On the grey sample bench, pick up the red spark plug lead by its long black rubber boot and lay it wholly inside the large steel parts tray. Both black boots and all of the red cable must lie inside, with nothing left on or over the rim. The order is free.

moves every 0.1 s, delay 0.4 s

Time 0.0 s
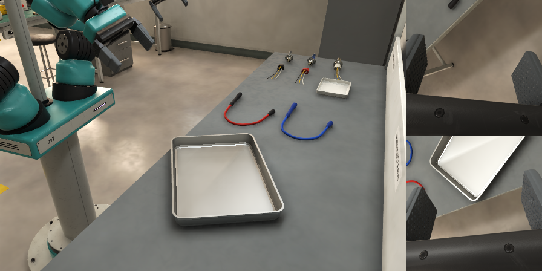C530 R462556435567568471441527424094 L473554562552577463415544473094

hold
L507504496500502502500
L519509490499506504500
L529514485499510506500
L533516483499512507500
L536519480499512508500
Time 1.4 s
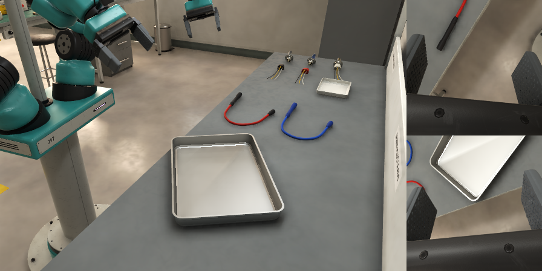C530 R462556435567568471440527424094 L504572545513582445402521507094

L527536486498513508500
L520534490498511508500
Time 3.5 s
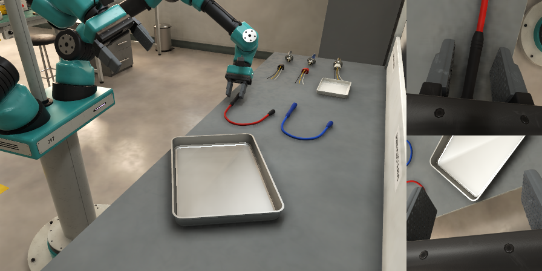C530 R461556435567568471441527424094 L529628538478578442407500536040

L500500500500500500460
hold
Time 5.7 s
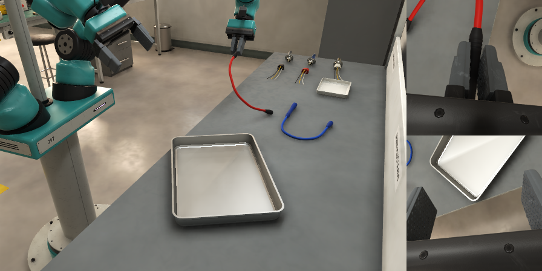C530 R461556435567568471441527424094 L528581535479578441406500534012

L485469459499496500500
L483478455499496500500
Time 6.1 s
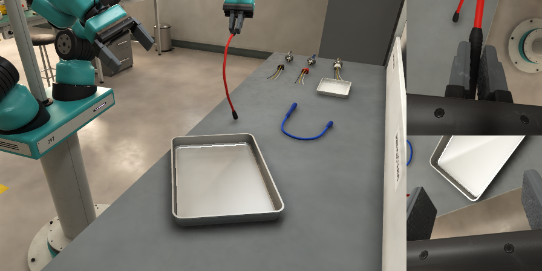C530 R462556435567568471441527424094 L524561525482578440404500529012

L482499450499495500500
L481501449499496500500
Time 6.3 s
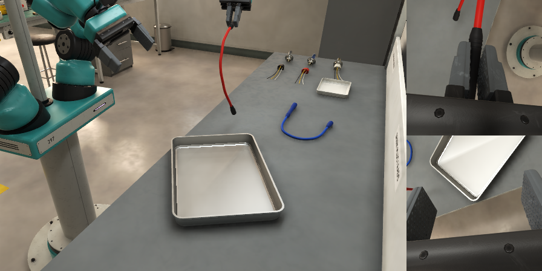C530 R462556435567568471441527424094 L521555516483577439404500526012

L481502449499496500500
L481501449499496500500
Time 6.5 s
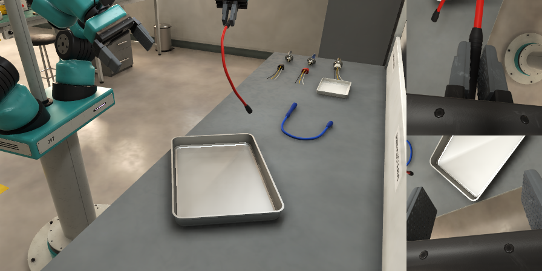C530 R462556435567568471440527424094 L516552502486577438403500522012

L481502449499496500500
L482503450499496500500
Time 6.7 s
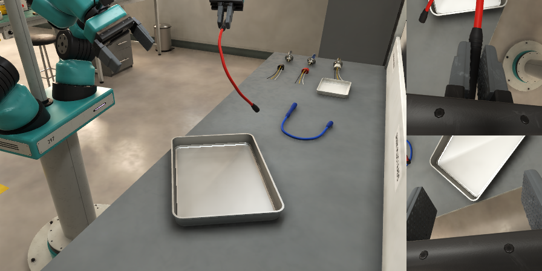C530 R462556435567568471440527424094 L514552494487577437402500520012

L483501453499496500500
L484501457499496499500
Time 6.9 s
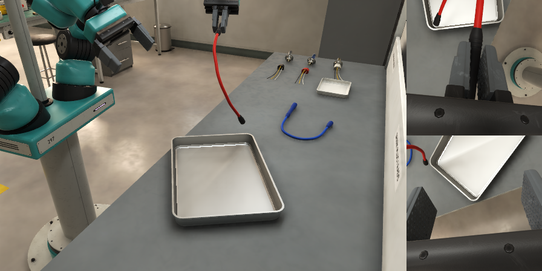C530 R462556435567568471440527424094 L510553483489577437401500517012

L486501463499497499500
L488501468500497500500
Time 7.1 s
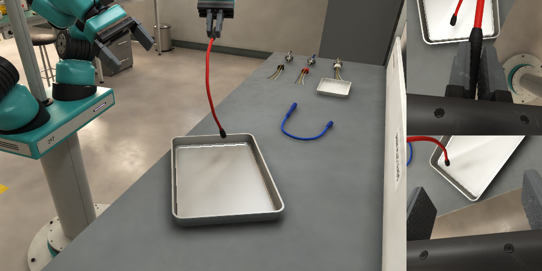C530 R461556435567568471440527424094 L505554469491577436401499513012

L491501474
L493501481499498500500
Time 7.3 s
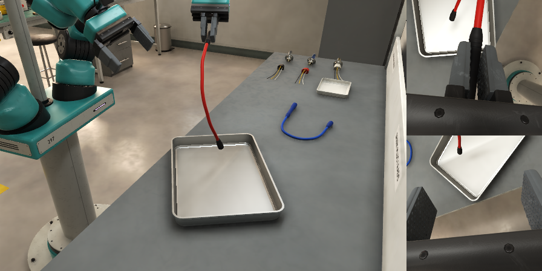C530 R461556435567568471440527424094 L502554462492576436401499511012

L496501490
hold
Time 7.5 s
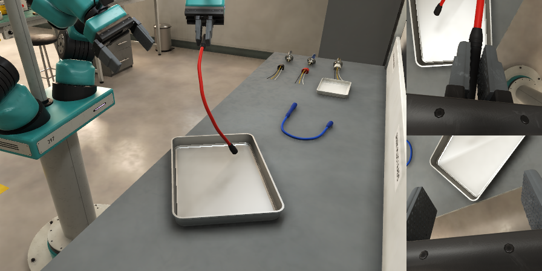C530 R462556435567568471441527424094 L500554454494576436400500509012

hold
L500499500
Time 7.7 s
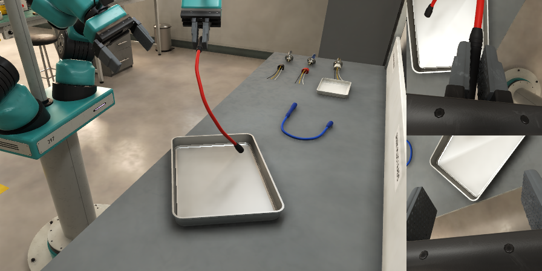C530 R462556435567568471440527424094 L498554448495576436400500508012

hold
hold
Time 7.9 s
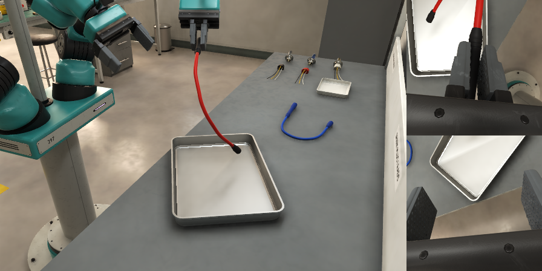C530 R462556435567568471441527424094 L497555447496576435400500506012

hold
hold
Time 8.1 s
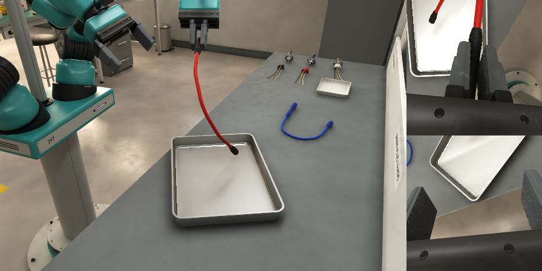C530 R462556435567568471441527424094 L497554447496576435400500507012

hold
hold
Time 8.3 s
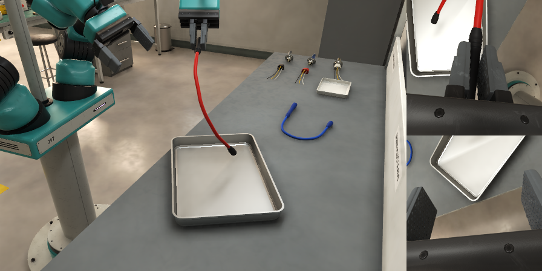C530 R461556435567568471441527424094 L497554447496576435400500507012

hold
hold
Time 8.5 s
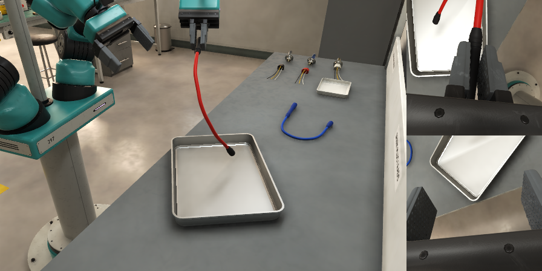C530 R461556435567568471441527424094 L497554447496576435400500507012

hold
hold
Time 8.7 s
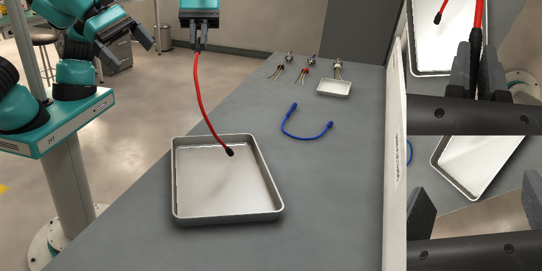C530 R461556435567568471441527424094 L497554447496576435400500507012

hold
hold
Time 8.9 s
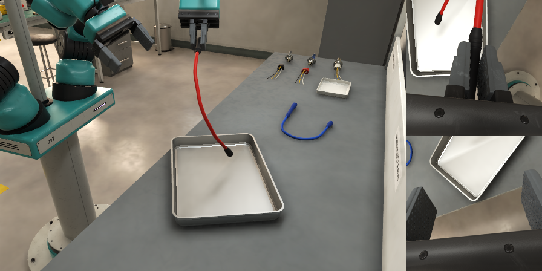C530 R461556435567568471441527424094 L497554447496576435400500507012

hold
L500516498
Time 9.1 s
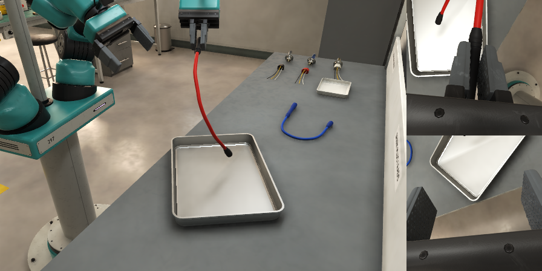C530 R461556435567568471441527424094 L497554447496576435400500507012

L499532495
L498544492
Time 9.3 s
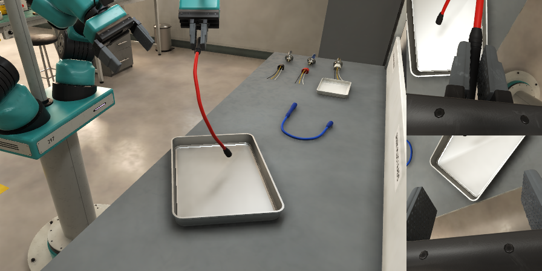C530 R461556435567568471441527424094 L497554447496576435400500507012

L497549491
L497554489500501500500
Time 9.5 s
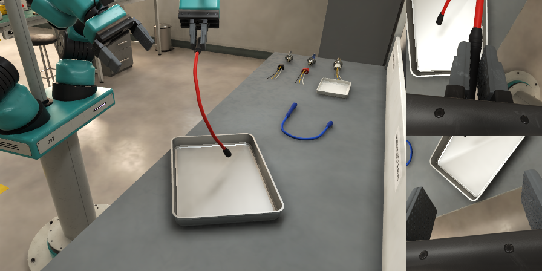C530 R461556435567568471441527424094 L497557447496576435400500507012

L496552489
L495552487
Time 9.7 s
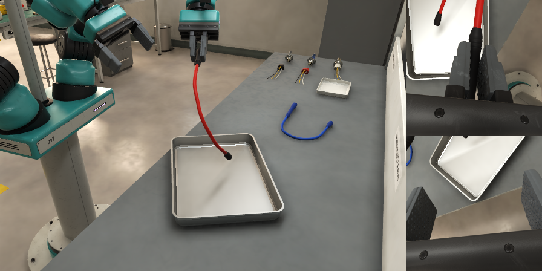C530 R461556435567568471441527424094 L497563445496576435400500507012

L495552486
L496552486
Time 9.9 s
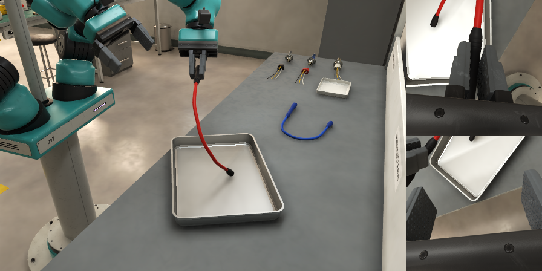C530 R461556435567568471441527424094 L496575443495576435400500507012

L496550487
L496550488
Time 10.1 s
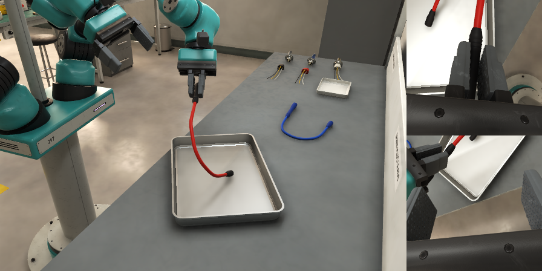C530 R461556435567568471441527424094 L495586441495576435400500507012

L496548490
L498542493
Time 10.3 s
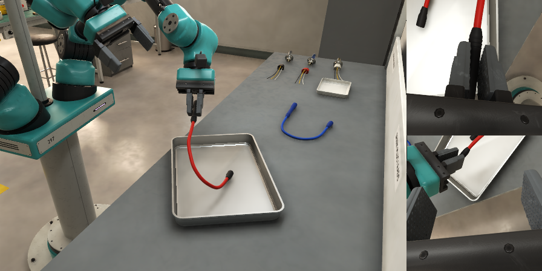C530 R462556435567568471441527424094 L494597438495576435400500507012

L499534495
L499525498
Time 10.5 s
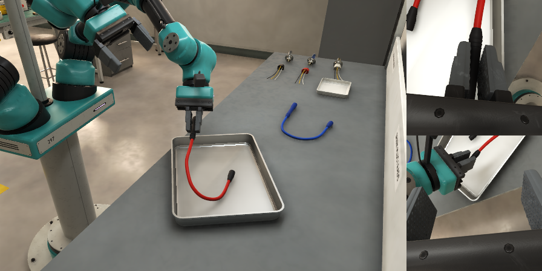C530 R461556435567568471441527424094 L493611434495576435400500507012

L499519499
L500510500
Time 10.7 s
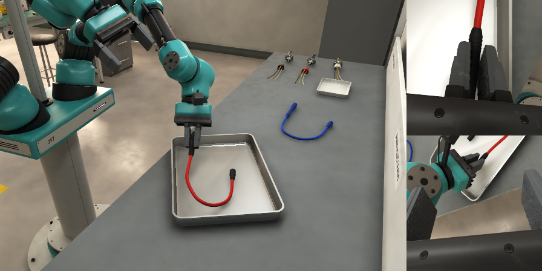C530 R462556435567568471441527424094 L493621432495576435400500507012

hold
hold
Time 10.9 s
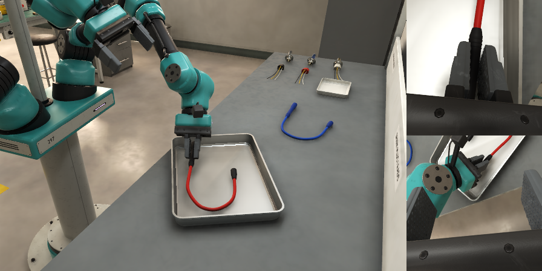C530 R462556435567568471441527424094 L493626432495576435400500507012

hold
L500500500500500500518
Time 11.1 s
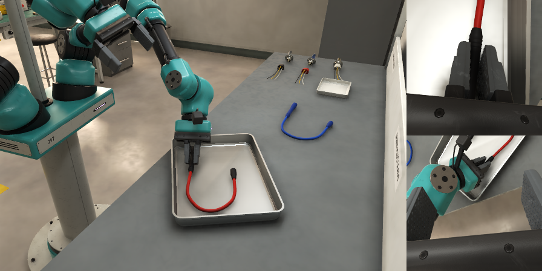C530 R462556435567568471441527424094 L492629432495576435400500507012

hold
hold
hold
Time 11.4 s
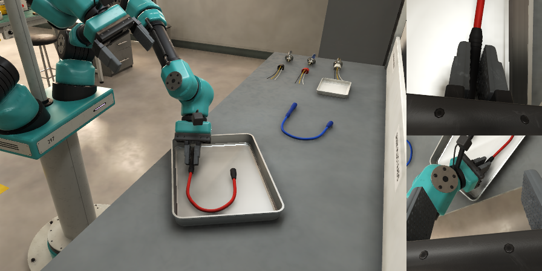C530 R462556435567568471441527424094 L493629432495576435400500507012

hold
hold
